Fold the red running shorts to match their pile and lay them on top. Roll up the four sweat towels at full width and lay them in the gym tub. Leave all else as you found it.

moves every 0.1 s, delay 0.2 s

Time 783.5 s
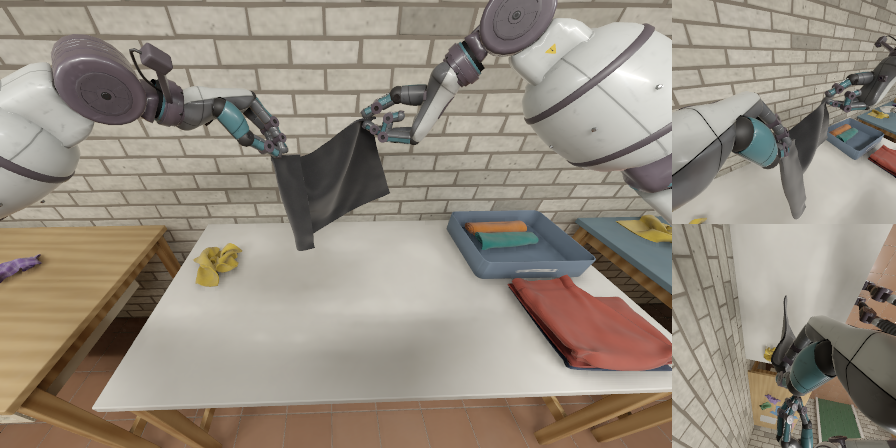C538 R516532385409518538517598494000t522547652i525570654m509556581e636554307 L467545368561579509480526405000t522443649i530432653m506434653e343555275 E500538

R501489497515495491500e504488497 L498511499503501495500
R500489497514495491500 L498511499503501495500e493503486
R500490497513495491500 L497510500503501496500
R499494498509497494500 L498507500502501497500
L499503500
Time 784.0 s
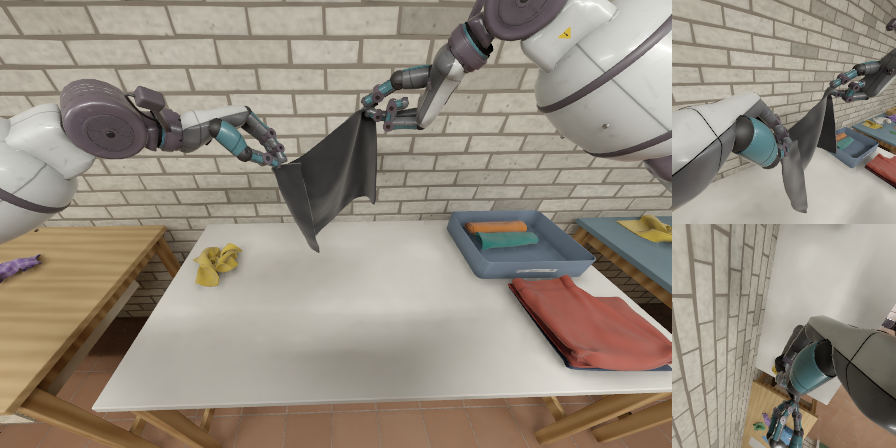C538 R516526383409522536532592523000t522548652i525570654m509556581e637549306 L466550368568573512481533408000t522443649i531432653m506434652e340558268 E500538

hold
hold
hold
hold
hold
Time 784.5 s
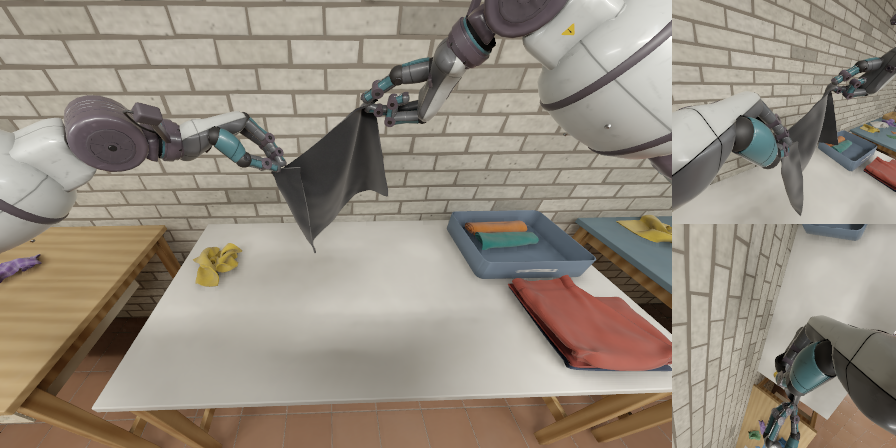C538 R515525382410524535536588531000t522548652i525570654m509556581e638548306 L465552368570571513481536408000t522443649i531432653m506434652e339559266 E500538

L502500500
L504500500t502486494i499514494m500503498
L505500500t501502501i499503499m500496501
L504499500t500511504i499497501m500495502
L501498499t500517504i499493501m500491502
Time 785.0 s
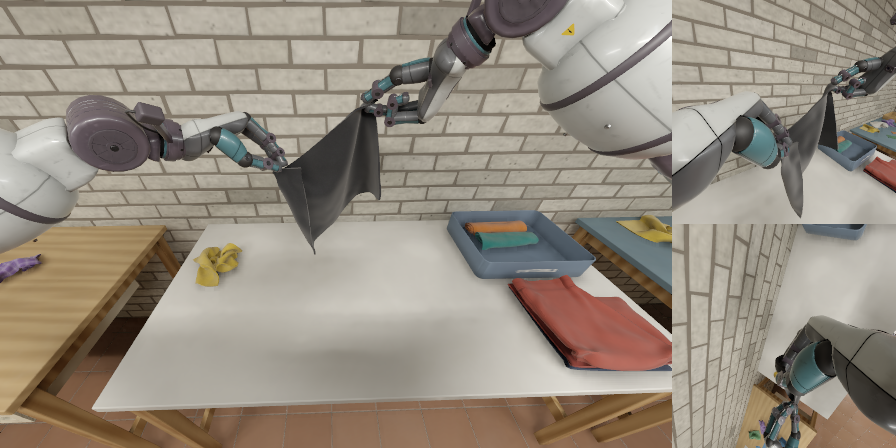C538 R516525382410524535536588531000t522548652i525570654m509556581e638548306 L466552368570571513481535408000t522443649i531432653m506434652e340559266 E500538

R500499500501499499500 L496496499501500500500t500510503i500497501m500497502
R500496499505497495500 L486492501503500499500t500508500i500495500m500496500
R500494498509495491500 L477490504505501499500t500501500i500499500m500499500
R498493498511494488500 L475492505507501498500t500504500i500496500m500496500
R498493498512493487500 L478495506507501497500t500507500i500493500m500493500
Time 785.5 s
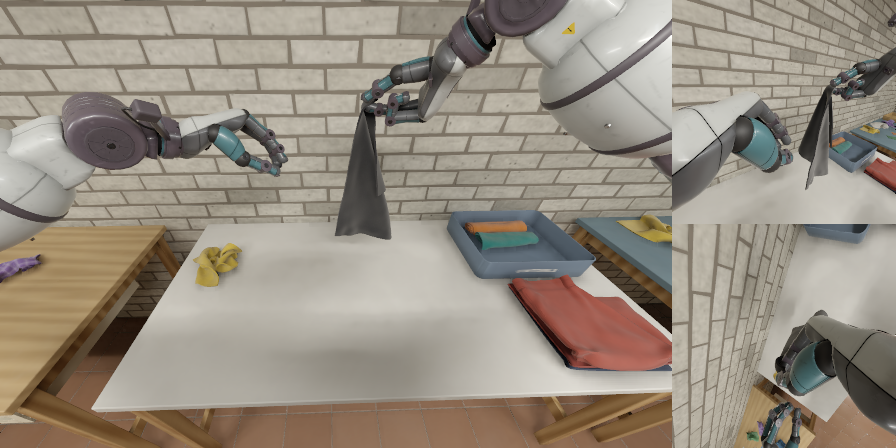C538 R516524382410526534538586535000t522548652i525570654m509556581e637547306 L465550368570570514481537409010t521457653i530427655m506427655e339558265 E500538

R498493498511493487500 L483498507507501497500t500510500i500490500m500491500
R499494498511492487500 L487501509508502498500t500509500i500491500m500491500
R499495498511491486500 L489503511508502498500
R499495498511491486500 L490504512508501497500
R498495498510490486500 L490504513509501496500
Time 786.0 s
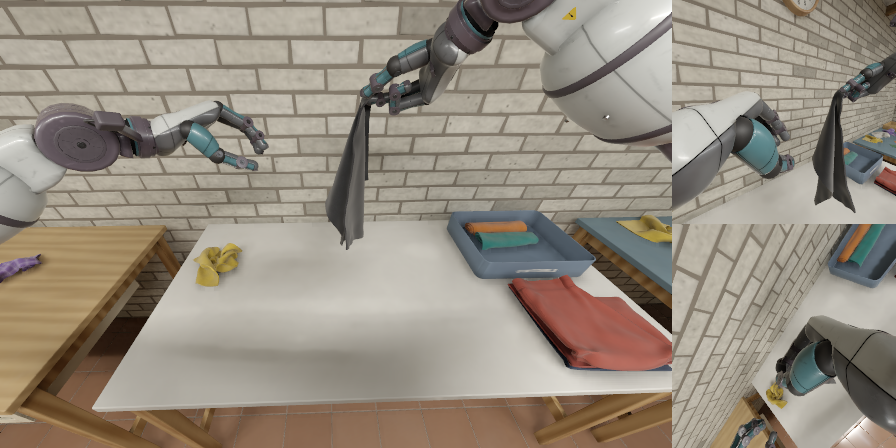C538 R515522381413540529549566557000t522548652i525570654m509556581e637542307 L454547372573565522480550416031t521468653i530416654m506417654e336558257 E500538

R498496498510489486500 L490506513509501497500
R498495497510487485500 L492506514509501497500
R499496497509486484500 L493506514509501497500
R499496497509485484500 L494507514508501498500
R498496497509484484500 L495507513509501498500
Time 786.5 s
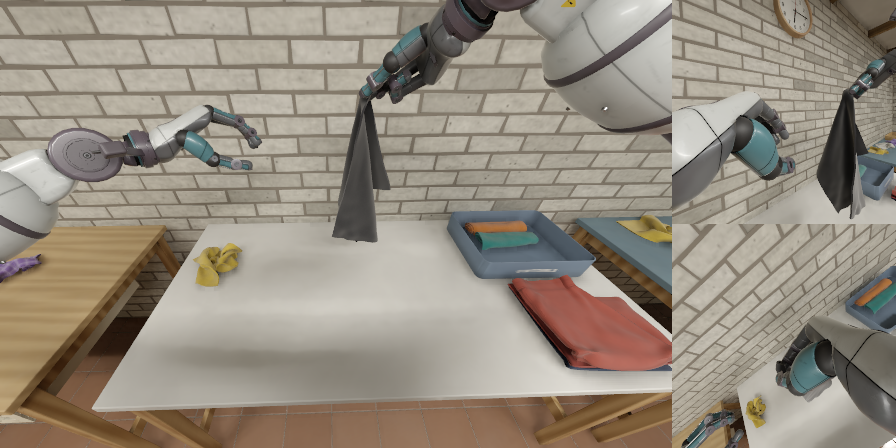C538 R515520379421557522549538578000t522548652i525570654m509556581e636537308 L449549379576557530481564426035t521470653i530414655m506414655e337564256 E500538

R497496496508484483500 L496507512509501498500e511531505
R497496496507483483500 L496509511509501499500e512532505
R496496496507483484500 L497508510509501500500
R497499497506483485500 L498511509509501500500
R497497497506483485500 L498509509509501500500
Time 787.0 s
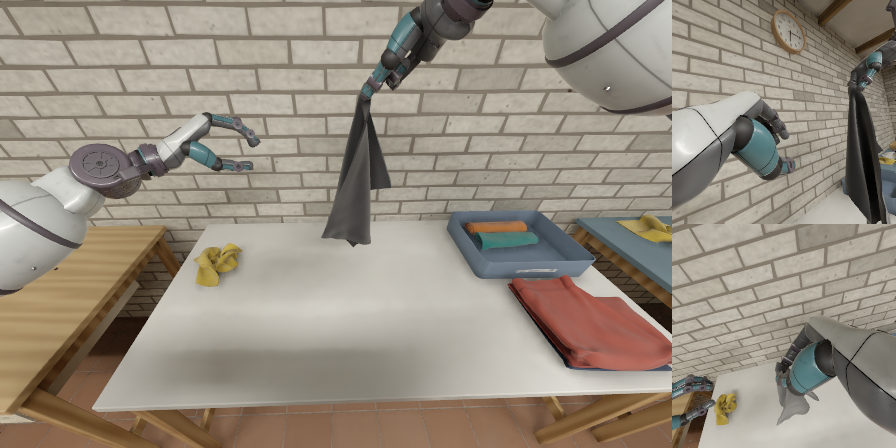C538 R514518377437577511530511595000t522548652i525570654m509556581e634532309 L446552386578550537481576438035t521470653i530414655m506414655e342580259 E500538

R497498497505483486500 L498511508508502500500
R497499497504484486500 L499507505505501500500
R497498497504484486500
R496498496503484486500
R496499496502484486500
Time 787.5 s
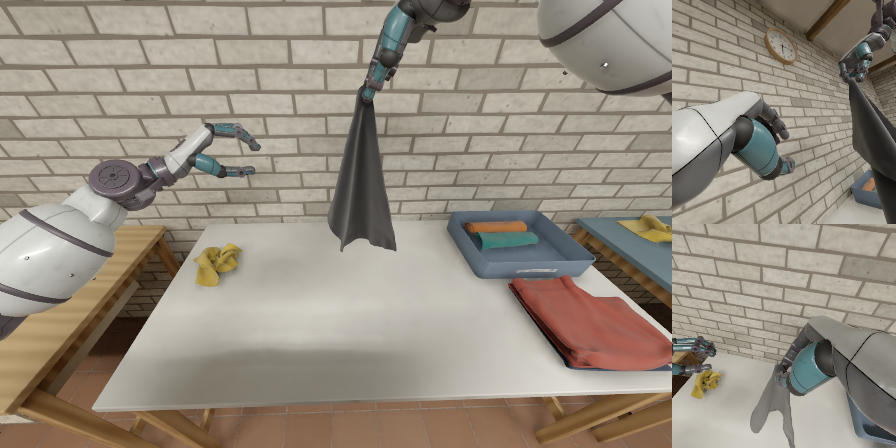C538 R513518375459591503500496600000t522548652i525570654m509556581e631528311 L445558390579544542479584450035t521470653i530414655m506414655e351598261 E500538

R496499496502484486500
R496499497502484487500
R496500497501485487500
R496499497501486487500
R498498498501492492500
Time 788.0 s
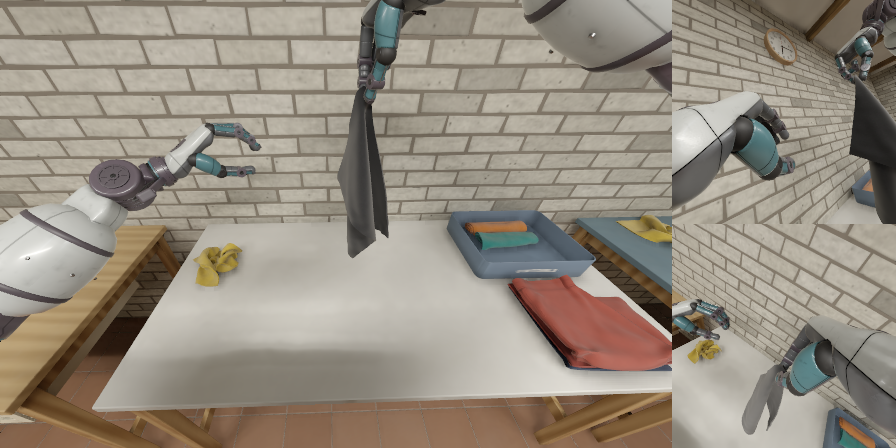C538 R513518373484599500469495595000t522548652i525570654m509556581e625523314 L445557390579544542479584450035t521470653i530414655m506414655e351598262 E500538

R499500499500497497500
hold
hold
L500500500
Lt500502500i500497501m500501499
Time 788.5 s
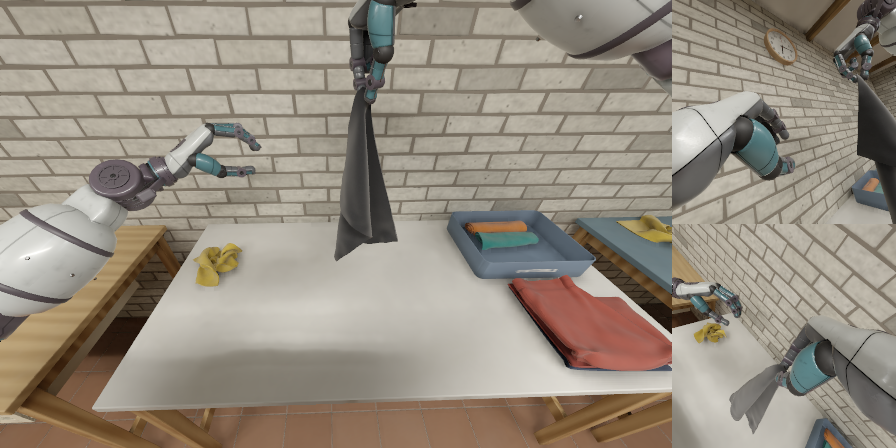C538 R512518372496600500456499590000t522548652i525570654m509556581e622520317 L445557390579544542479584450035t521470653i530414655m506414655e351598262 E500538

Lt500511502i498487503m500511493
Lt500526502i496476502m501526473
Lt501533500i494465498m502527456
Lt501531497i494470495m503519451
Lt501521496m501506468
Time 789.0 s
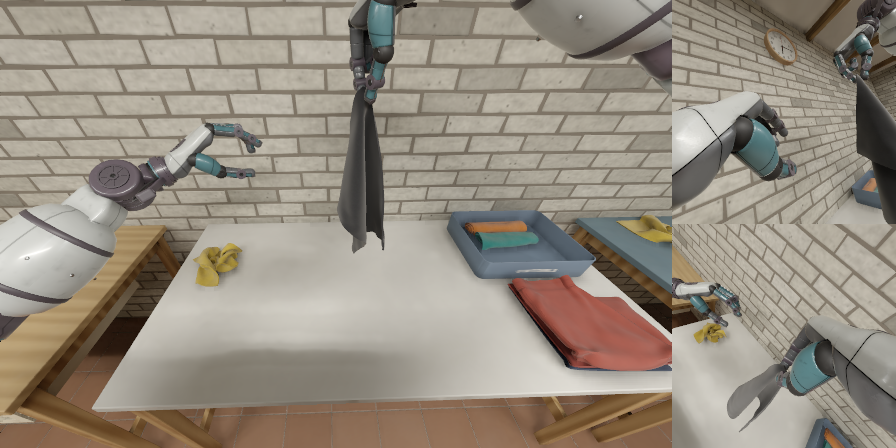C538 R512518372496600500456499590000t522548652i525570654m509556581e622520316 L445557390579544542479584450047t521481655i528401657m506427644e351598262 E500538

Li498493498
Lt500504499m500500495
hold
hold
hold
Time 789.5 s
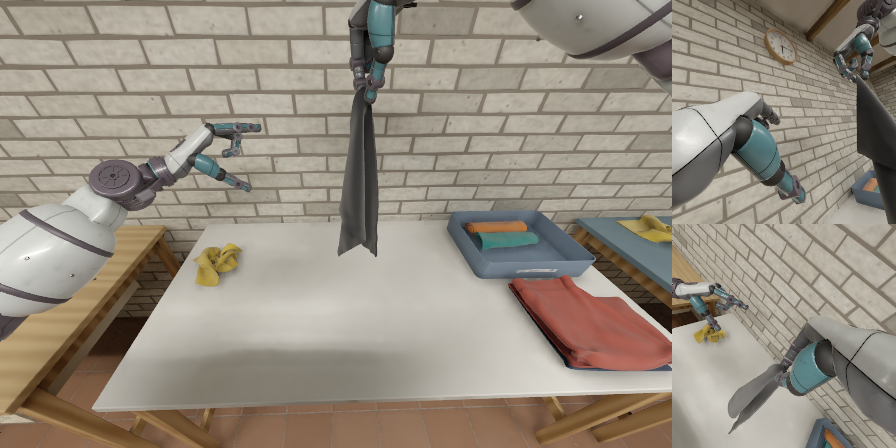C538 R512518372496600500456499590000t522548652i525570654m509556581e622520316 L445557390579544542479584450086t522514652i522370653m508445595e351598262 E500538

hold
hold
hold
hold
hold
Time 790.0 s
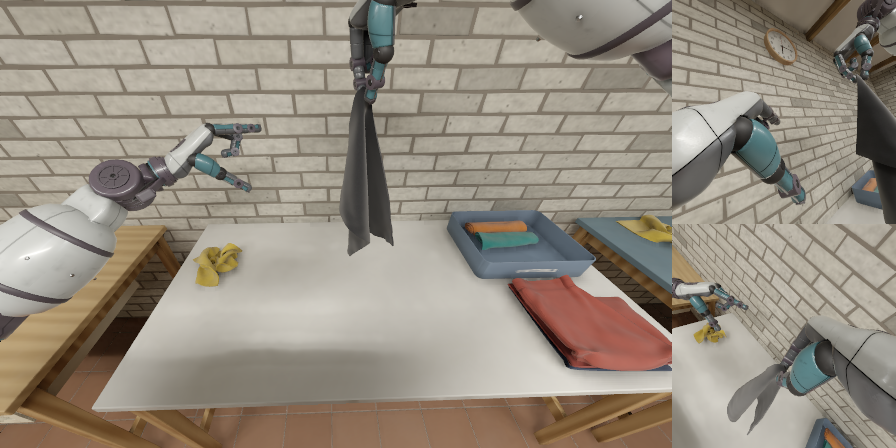C538 R512518372496600500456499590000t522548652i525570654m509556581e622520316 L445557390579544542479584450085t522514652i522370653m508446593e351598262 E500538

hold
hold
hold
hold
hold
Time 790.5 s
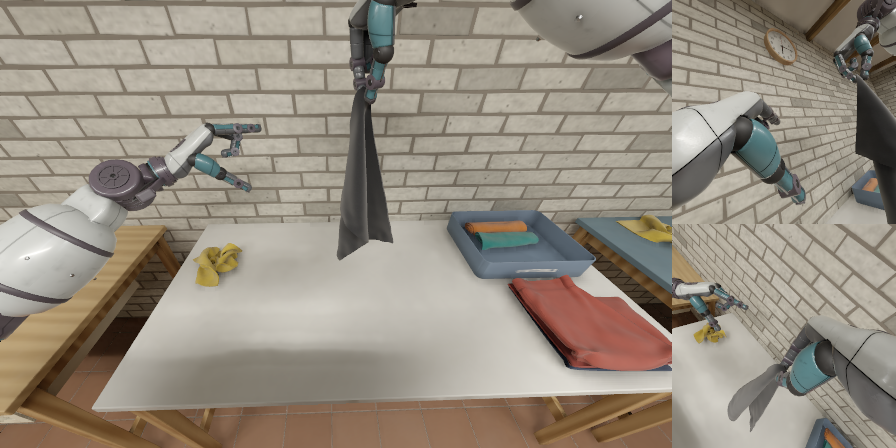C538 R512518372496600500456499590000t522548652i525570654m509556581e622520316 L445557390579544542479584450085t522514652i522370653m508446593e351598262 E500538

hold
hold
hold
hold
hold
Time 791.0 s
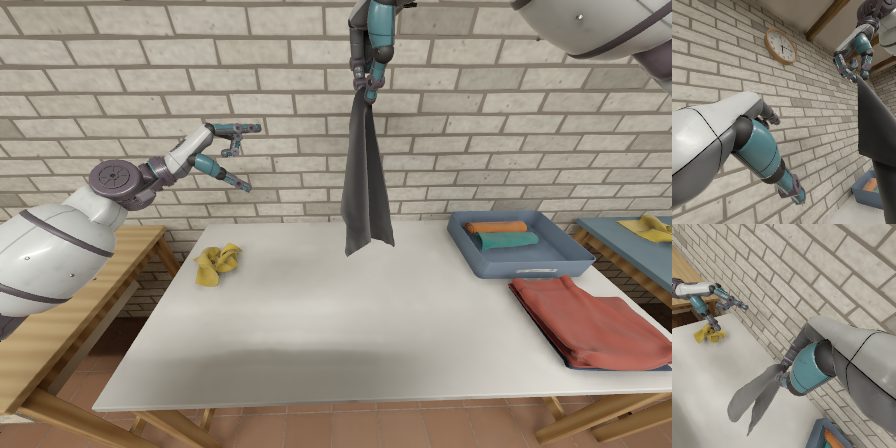C538 R512518372496600500456499590000t522548652i525570654m509556581e622520316 L445557390579544542479584450085t522514652i522370653m508446593e351598262 E500538

hold
hold
hold
hold
hold
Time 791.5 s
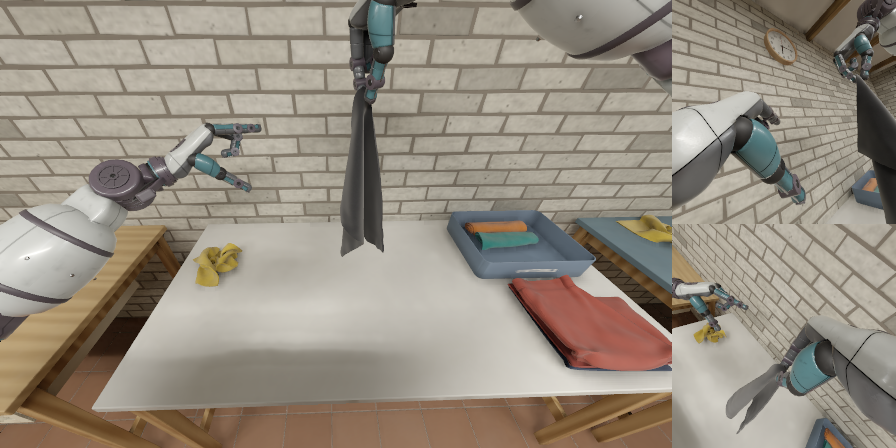C538 R512518372496600500456499590000t522548652i525570654m509556581e622520316 L445557390579544542479584450085t522514652i522370653m508446593e351598262 E500538

hold
hold
hold
hold
hold
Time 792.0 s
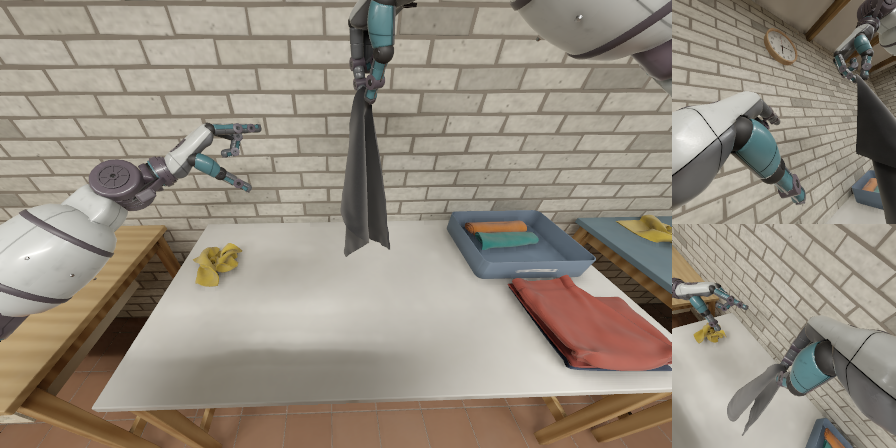C538 R512518372496600500456499590000t522548652i525570654m509556581e622520316 L445557390579544542479584450085t522514652i522370653m508446593e351598262 E500538

hold
hold
hold
hold
hold
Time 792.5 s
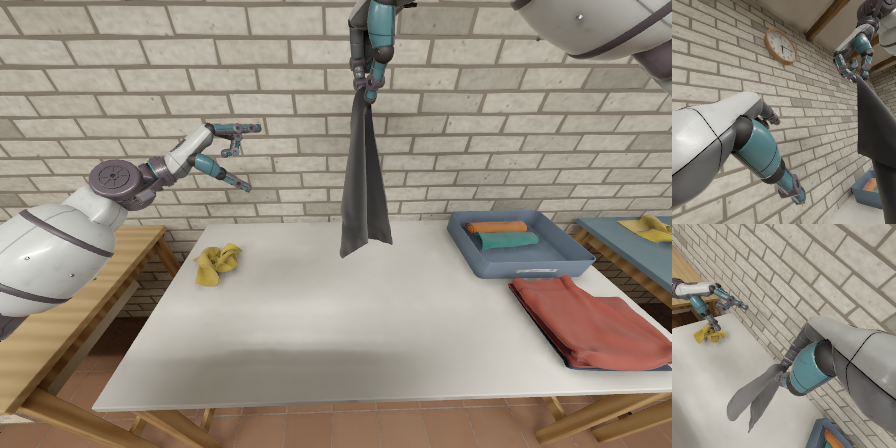C538 R512518372496600500456499590000t522548652i525570654m509556581e622520316 L445557390579544542479584450085t522514652i522370653m508446593e351598262 E500538

hold
hold
hold
hold
hold
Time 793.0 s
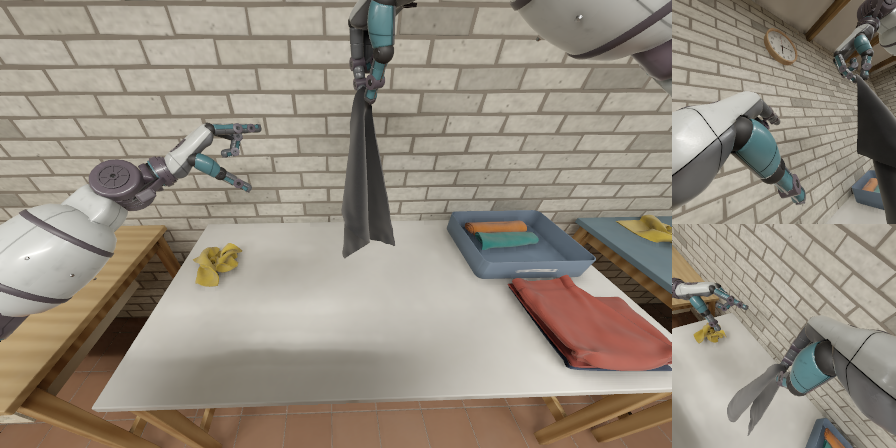C538 R512518372496600500456499590000t522548652i525570654m509556581e622520316 L445557390579544542479584450085t522514652i522370653m508446593e351598262 E500538

hold
hold
hold
hold
hold
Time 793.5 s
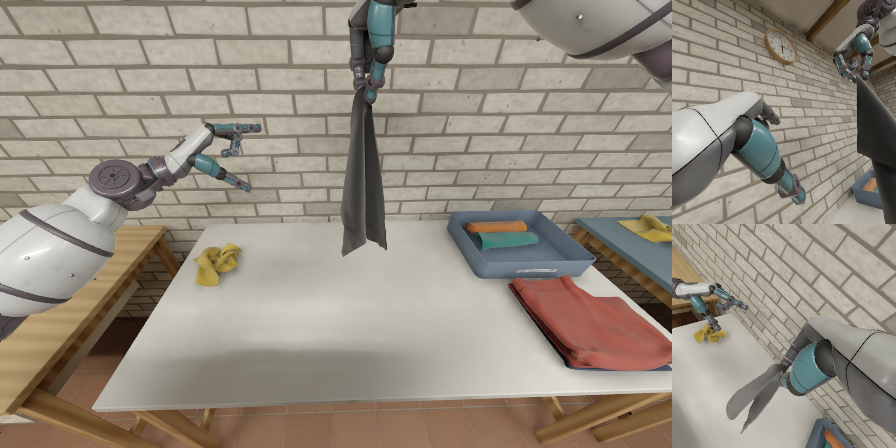C538 R512518372496600500456499590000t522548652i525570654m509556581e622520316 L445557390579544542479584450085t522514652i522370653m508446593e351598262 E500538

hold
hold
hold
hold
hold
